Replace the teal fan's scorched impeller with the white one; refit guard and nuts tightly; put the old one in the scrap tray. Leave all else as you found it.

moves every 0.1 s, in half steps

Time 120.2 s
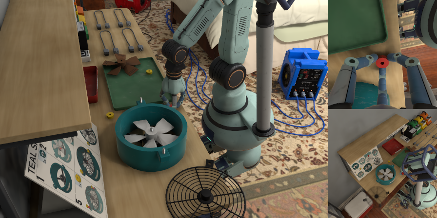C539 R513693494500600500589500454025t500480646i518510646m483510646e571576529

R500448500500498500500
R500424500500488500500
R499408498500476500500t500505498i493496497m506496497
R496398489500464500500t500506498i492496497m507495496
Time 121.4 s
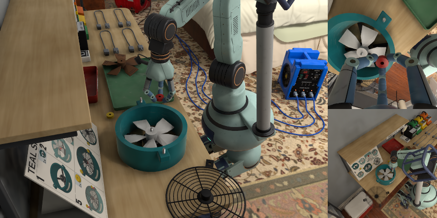C539 R500656460500600501590500543024t500480646i518510646m483510646e556577524

R460510393497456499500
R468532419498468501500
R480554447498480501500
R491556473
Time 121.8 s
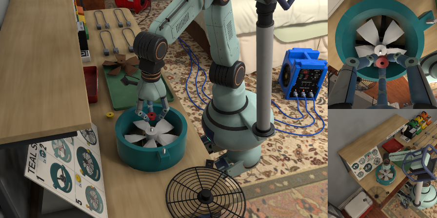C539 R494662442500600501577499564024t500480646i518510646m483510646e545580509

R497544490
R500526500
hold
R500500500
hold
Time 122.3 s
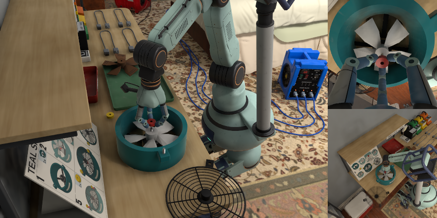C539 R493668441500600500577500564024t500480646i518510646m483510646e543581508

hold
R500504500498500504500
R500510500496500505500
R501512502496500505500
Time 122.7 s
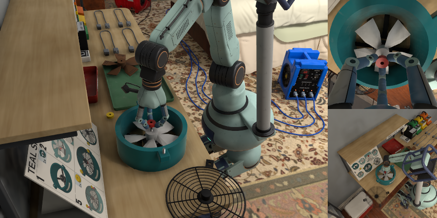C539 R493670441498600498577503564024t500480646i518510646m483510646e544580509

R500510500t500507497i492496497
R500510500
R500510500
R500510500
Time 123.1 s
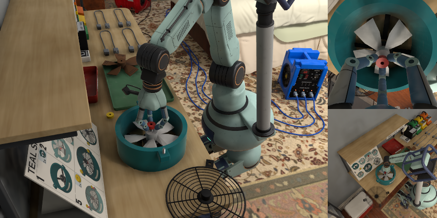C539 R493672441497600497577504564024t500480646i518510646m483510646e544580509

R500508500
R500508500
R500510500
R500510500
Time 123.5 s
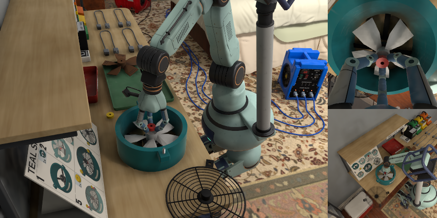C539 R493674441497600498577504564024t500480646i518510646m483510646e544581508

R500510500
R500508500
hold
R500500500
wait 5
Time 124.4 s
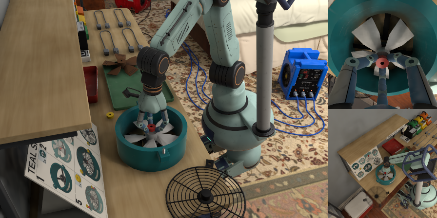C539 R493674441497600497577504564024t500480646i518510646m483510646e543581508

R500502500500548500500t500509496i489494495m511493495
R500502500500598500500t500510495m512492494
R500502500500618500500i488494494
R500502500501618502500
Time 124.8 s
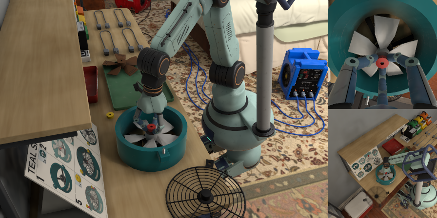C539 R493674441497600500599503512024t500481646i518510646m483510646e543581507

R500502500501620502500
R500502500498618501500
R500502500498620501500
R500500500500620500500
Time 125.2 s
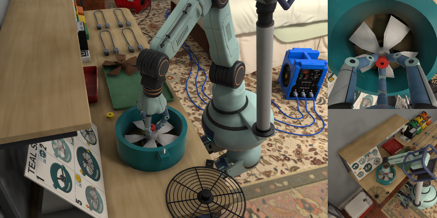C539 R493674441498600503564504423023t500481646i517510645m483510646e542581506

R500500500500618500500
R500502500500620500500
R500502500501620502500
R500500500501618502500
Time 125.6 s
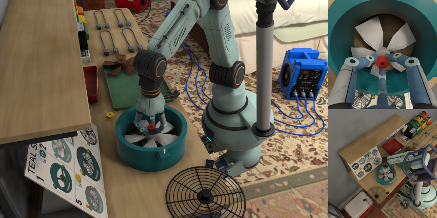C539 R493674441501600504480504402023t500481646i517510645m483510646e541582505

R500500500498618501500
R500502500498618501500
R500502500500620500500
R500502500500620500500
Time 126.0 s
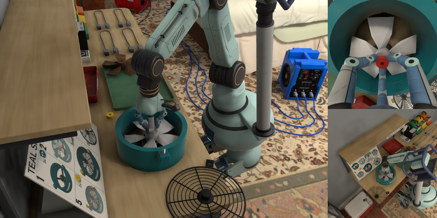C539 R493675441503600502417504444023t500481646i517510645m483510646e541582505

R500502500500618500500
R500500500498618501500
R500502500498618501500
R500502500500618500500
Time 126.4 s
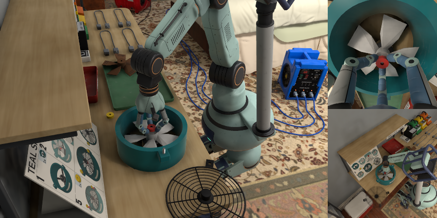C539 R493675441504600498408504540023t500481646i518510645m483510646e541582506

R500500500500618500500
R500502500501618502500
R500502500499620503500
R500502500498620501500
